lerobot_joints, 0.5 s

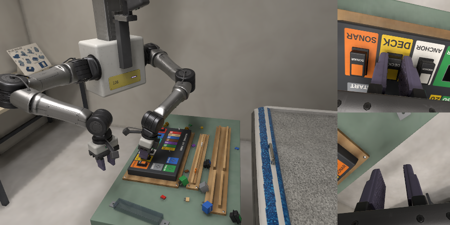R joints 109 66 -124 108 -88 72 39, 472 -394 130, 0 0 -100, 0 -100 0, 31. L joints 80 -10 -102 68 -79 72 -75, 446 -191 52, -23 -14 -96, -50 86 0, 20. Torso joints 362. Base. Camera 1178 -766 705, -63 64 -44, 72 70 -2
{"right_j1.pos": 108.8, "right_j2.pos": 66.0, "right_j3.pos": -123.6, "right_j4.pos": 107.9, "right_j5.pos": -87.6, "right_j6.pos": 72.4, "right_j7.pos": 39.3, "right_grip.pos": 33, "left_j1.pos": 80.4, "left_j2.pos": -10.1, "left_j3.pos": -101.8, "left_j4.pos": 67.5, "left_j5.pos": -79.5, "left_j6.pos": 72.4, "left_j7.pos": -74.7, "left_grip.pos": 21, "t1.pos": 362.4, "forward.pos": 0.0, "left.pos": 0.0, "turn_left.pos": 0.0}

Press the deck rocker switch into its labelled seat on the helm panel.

{"right_j1.pos": 108.7, "right_j2.pos": 66.0, "right_j3.pos": -123.6, "right_j4.pos": 107.9, "right_j5.pos": -87.7, "right_j6.pos": 72.3, "right_j7.pos": 39.4, "right_grip.pos": 33, "left_j1.pos": 80.5, "left_j2.pos": -10.1, "left_j3.pos": -101.7, "left_j4.pos": 67.7, "left_j5.pos": -79.4, "left_j6.pos": 72.5, "left_j7.pos": -74.6, "left_grip.pos": 33, "t1.pos": 363.0, "forward.pos": 0.1, "left.pos": 0.1, "turn_left.pos": 0.0}
